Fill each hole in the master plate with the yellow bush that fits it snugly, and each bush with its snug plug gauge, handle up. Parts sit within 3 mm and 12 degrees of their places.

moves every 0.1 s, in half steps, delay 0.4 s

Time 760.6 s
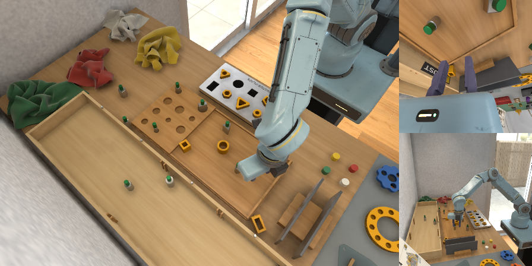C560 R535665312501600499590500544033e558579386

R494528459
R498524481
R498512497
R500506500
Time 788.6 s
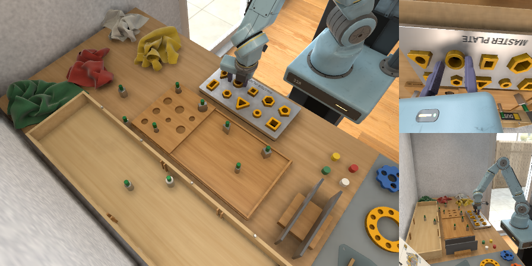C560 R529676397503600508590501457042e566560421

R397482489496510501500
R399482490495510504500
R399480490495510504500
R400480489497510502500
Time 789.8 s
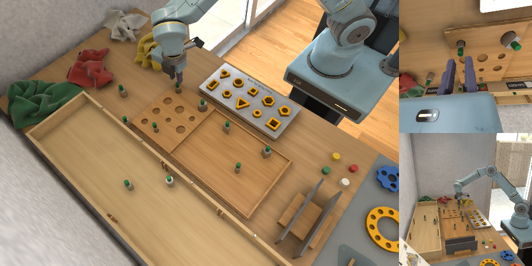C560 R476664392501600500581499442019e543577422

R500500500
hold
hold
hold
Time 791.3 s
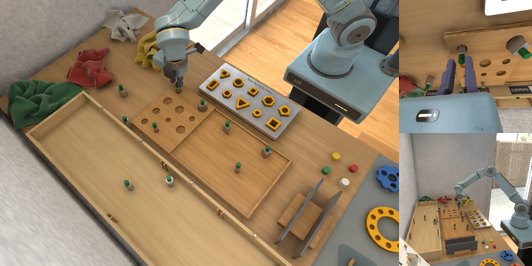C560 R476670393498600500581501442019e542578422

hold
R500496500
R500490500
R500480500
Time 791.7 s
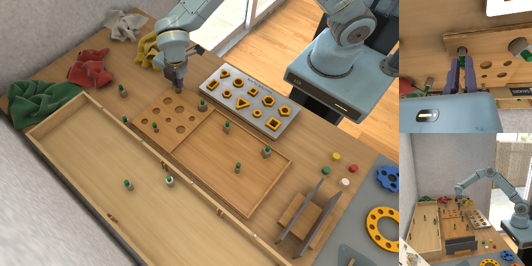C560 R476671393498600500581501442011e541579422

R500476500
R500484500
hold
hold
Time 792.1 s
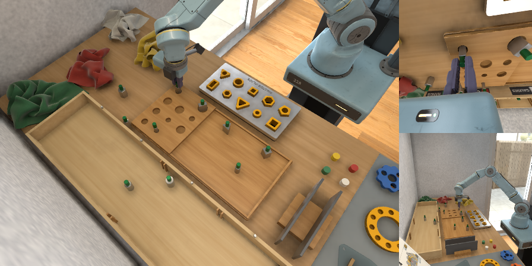C560 R476670393498600500581501442010e541579422

R510488500
R526476497
R558474496
R583482493
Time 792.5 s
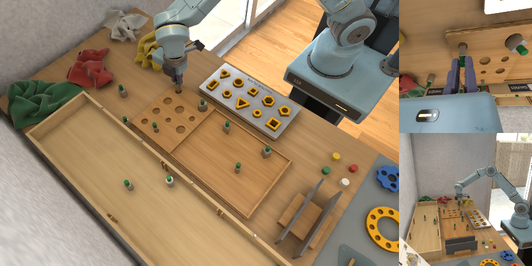C560 R476667393498600500581501442010e543577422

R601488492
R606492493500500497500e563452509
R608494495
R608496495
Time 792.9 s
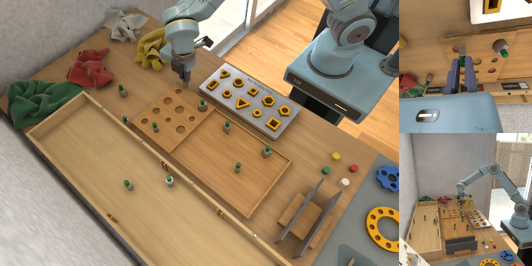C560 R485663393498600500581501442010e548572422

R608496492500502497500
R603496493
R599498494
R589502494
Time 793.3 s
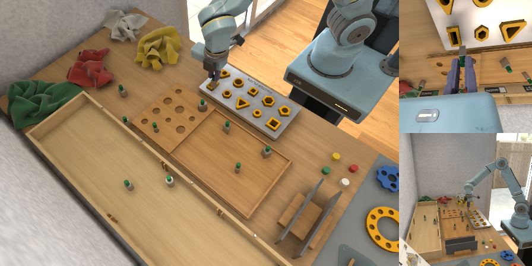C560 R509661391499600499581501442010e562561424

R560508496
R530512497
R512508499
R503504500
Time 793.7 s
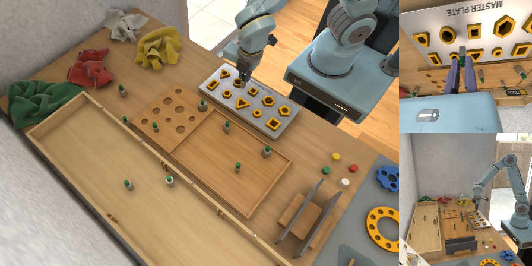C560 R531661390500600499581500441010e577554424

hold
hold
hold
R500504500498500501500
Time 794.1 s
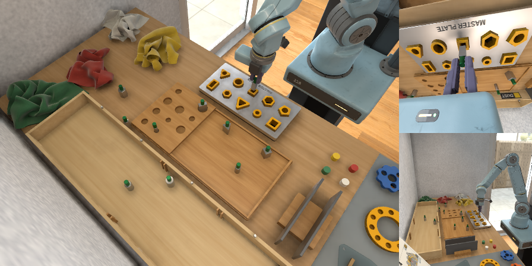C560 R538663389500600499581500441010e581552423

R500508500
R500510500497502500500
R500510500
R500510500500500500500
R500510500
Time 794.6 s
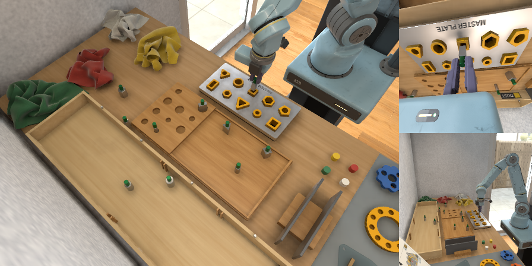C560 R537663389500600499581500441010e581552423

R500514500
R500520500
R500522500
R500518500
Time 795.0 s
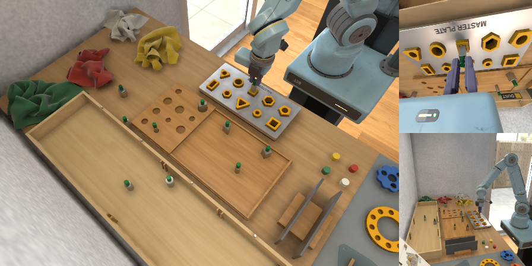C560 R538666389500600498580499440010e579553423

R500514500
R500510500
hold
hold
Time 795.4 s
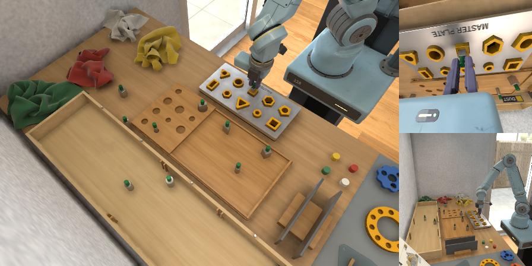C560 R537670389500600498580499440010e576554421

R502502499500500500514
R502502499500500500508
hold
R502502499
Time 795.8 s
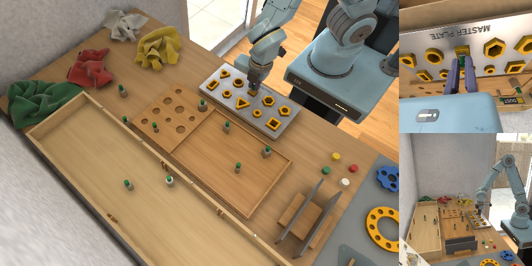C560 R537672389500600498580499440010e575555421

hold
hold
hold
hold
R499484498
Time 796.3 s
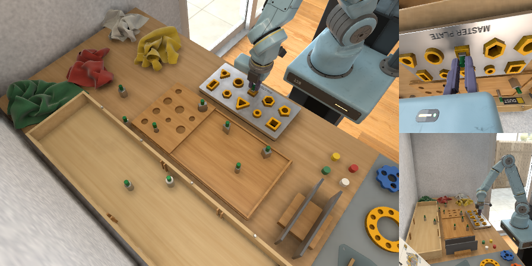C560 R538672389499600498580500440010e575555421

R496468495
R481458482500502503500
R460458465497508505500
R438468447494514512500
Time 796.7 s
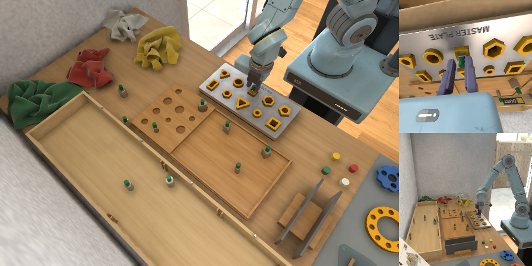C560 R538672389500600498580499440019e575555421

R427480435491518517500
R419490429489522519500
R417494430489522521500
R419498429489522521500
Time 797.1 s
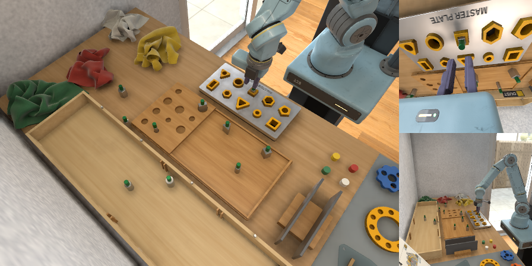C560 R533664385497600497579500438019e578554421

R419500429490522520500
R417500430490522520500
R417500430489522521500
R417500430489522521500
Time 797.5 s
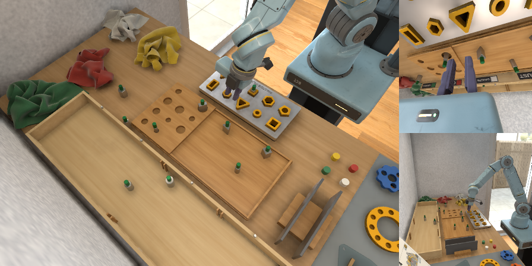C560 R516660370482598491568506427019e573557414

R417500430489522521500e475542438
R417500430489522521500
R417500430489522521500
R420500430489522521500
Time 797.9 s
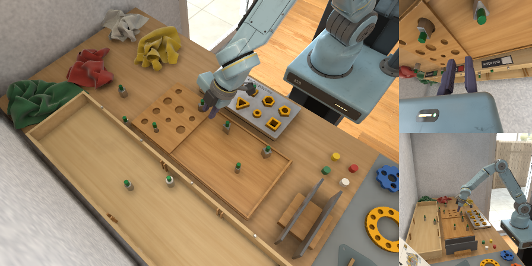C560 R498660354466593488554508416019e567564401

R417498430489522521500
R416498431490522520500
R417500433490522520500
R424502438490520520500
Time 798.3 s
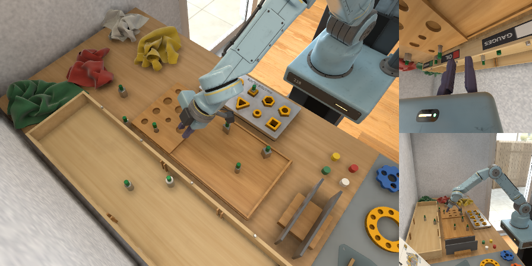C560 R480660339451586487538508408019e562575387

R430500443489518519500
R439504451491516515500
R455510462496512511500
R463514468496508508500
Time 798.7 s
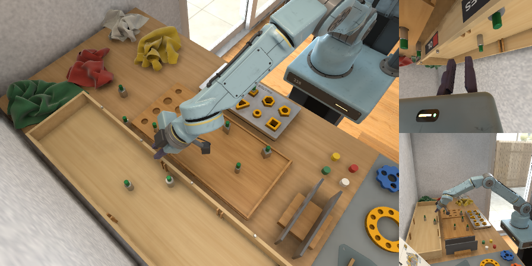C560 R463659324437577491521505402019e557591373

R465514471496506508500
R475518484
R488522491
R495512497
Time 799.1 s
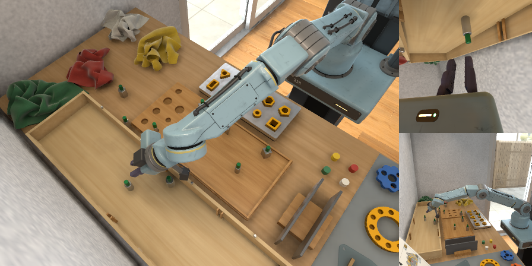C560 R450660313428569494509501400019e551611364

hold
R500500500
hold
hold
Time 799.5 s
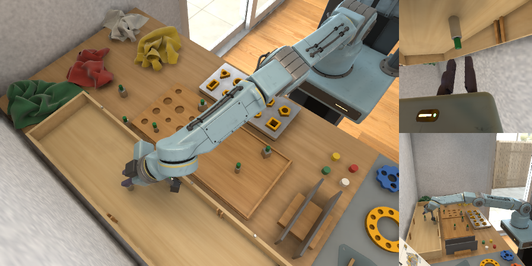C560 R445663309426567495507500400019e545626363

hold
R502508503500502500500
R504516505
R502522503
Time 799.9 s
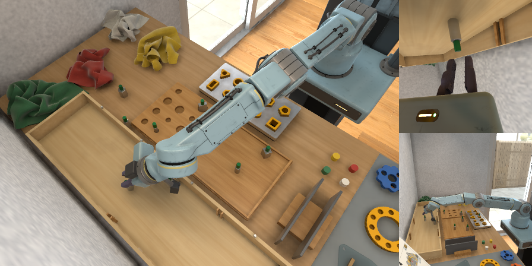C560 R445664308426567495507500400019e545627363

R501526502500500503500
R501524502
R501514502500500500481
R500506503
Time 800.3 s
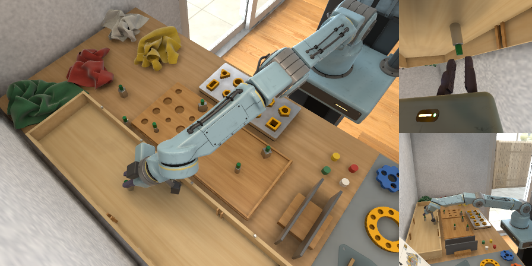C560 R445666309426567496506500400019e546626363

R500502503
hold
hold
R500494500
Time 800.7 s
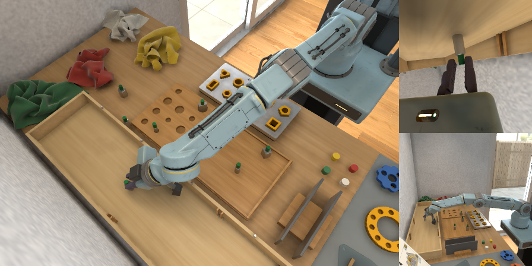C560 R445670309425566496506500400015e547626362

R500490500
R498480501
R498476501
R500482500
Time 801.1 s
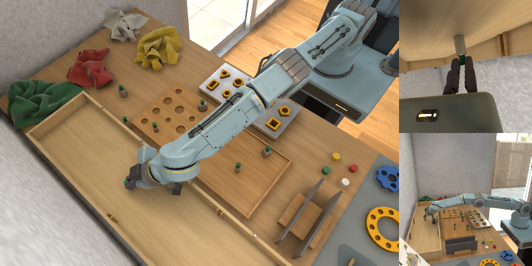C560 R445671310425566496506500400011e547626362

hold
hold
R503480500500502500500
R509460505500504500500
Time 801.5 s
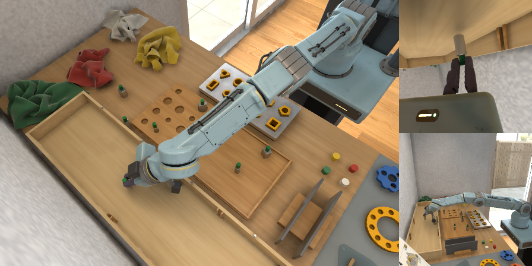C560 R445667310425566496506500400010e547624363

R530446515500510500500
R550450525500516500500
R566466532500518500500
R574486539500520500500
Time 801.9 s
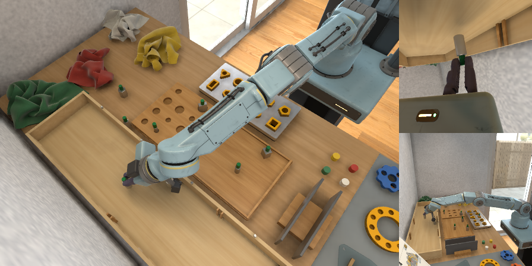C560 R446663310425566496505500400011e547624363

R583494544500522500500
R594496549502526499500
R597498553502528499500e585444489
R600500554500528500500e583450493
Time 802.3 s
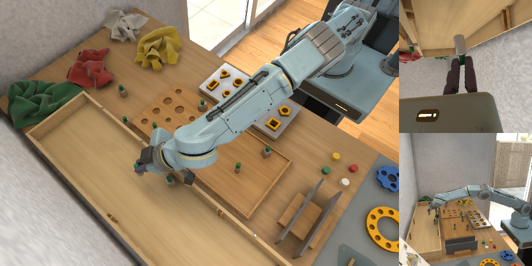C560 R457655316425566504494499400010e557607361

R600500554500528500500
R605500553501528502500
R602500552501528502500
R603500554500528500500
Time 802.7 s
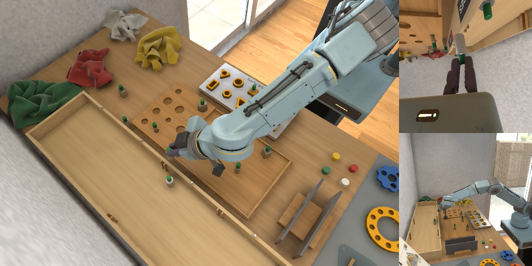C560 R477654327427566518475499403010e576592358

R600500554502528499500
R602498552502528499500
R605500553500528500500
R605500553500528500500
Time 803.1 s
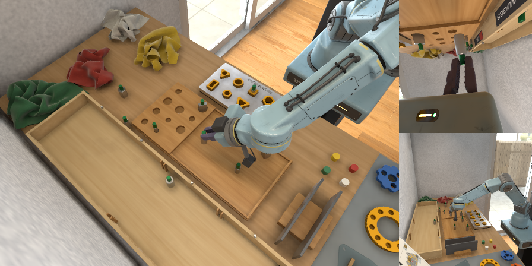C560 R499654339432566532456498410010e595584357

R602500552500528500500
R602500552500528500500e553472529
R605500553500528500500
R605500553500528500500
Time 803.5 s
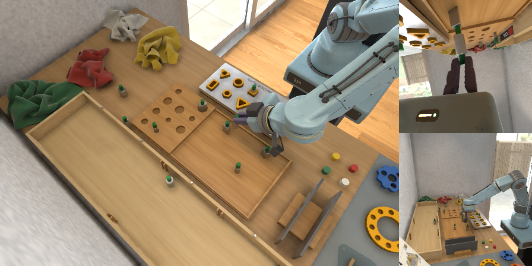C560 R521654350440567545439498421010e611578360

R594508546500524500500
R575524538500518500500
R551534526502514499500
R524534512
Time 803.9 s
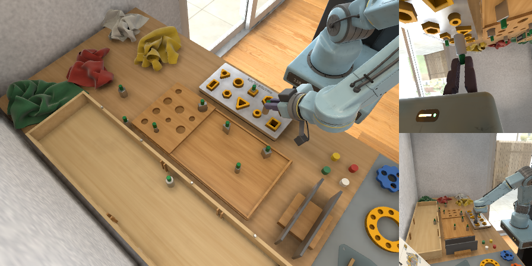C560 R544654362451567555424497435010e623572367

R508526504
R503512500
hold
hold
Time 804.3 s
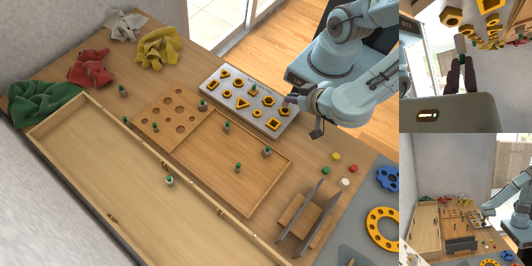C560 R558660369458567561416498445010e631570370

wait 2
R500502497
hold
R500504497502500499500
R500506497
R500508497
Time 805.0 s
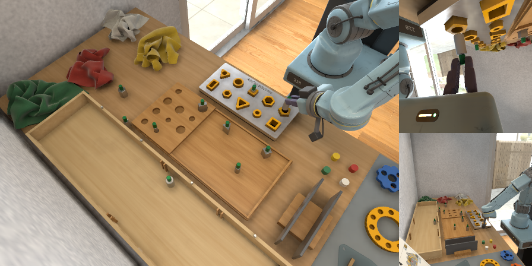C560 R558662369458567561416498445010e631572368

R502508499
R501510502
R500510500
R500514500
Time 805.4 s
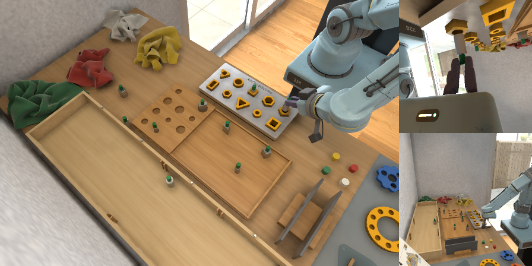C560 R558663369459567562416499445010e631573367

R500520500
R500522500
R500518500
R500514500
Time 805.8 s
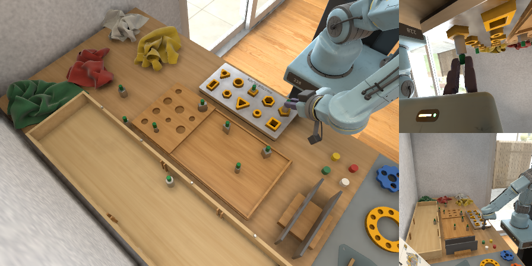C560 R559665369459567562416499445010e631574365

R500510500
hold
hold
R499504498500500500514
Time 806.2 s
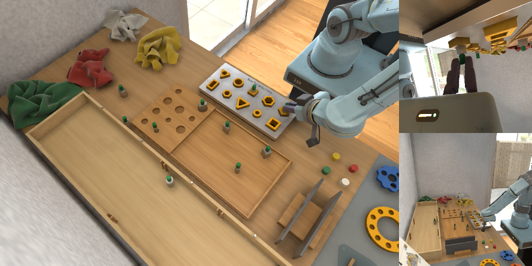C560 R558670369459567562416499445010e630577362

R497504500500500500508
R497500500
hold
hold
